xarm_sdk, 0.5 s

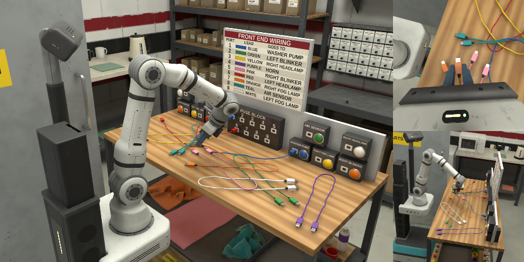R 431 14 92, -19 51 -84, 93 37 1, 17. Base. Camera -522 -926 748, 64 65 -41, 71 -70 0
arm.set_servo_cartesian([430.7, 13.7, 92.5, 179.5, -32.7, 111.7])
arm.set_gripper_position(129)
base.move(0.0, 0.0, 0.0)

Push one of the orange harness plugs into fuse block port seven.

arm.set_servo_cartesian([476.2, 13.1, 122.7, 179.7, -33.5, 90.5])
arm.set_gripper_position(0)
base.move(0.1, 0.0, 0.0)
